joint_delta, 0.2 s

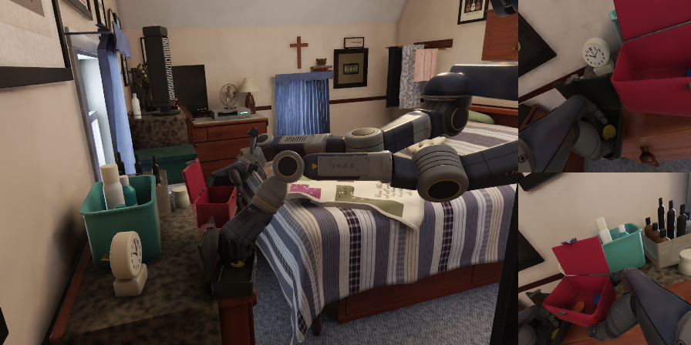R joints -8 81 90 54 -17 -74 -19, 735 -248 1028, 29 79 -53, 94 -34 0, 80, tips 15 2 125, 23 102 126, 6 91 126, -10 43 56, -22 42 51. L joints -29 82 30 10 -51 -58 50, 736 -72 954, 5 -15 -99, -96 -29 0, 17, tips 15 -24 124, 15 -69 125, 6 -44 75, -10 -41 66, -21 -39 60. Torso joints 578. Camera 859 604 1365, -25 -92 -29, -96 28 -5

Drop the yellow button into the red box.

R501500500499501500500485t502536497i500491502m501480498r500500500l501499500 L501500500496500502502499t500500500i500500500m500500500r500500500l500500500
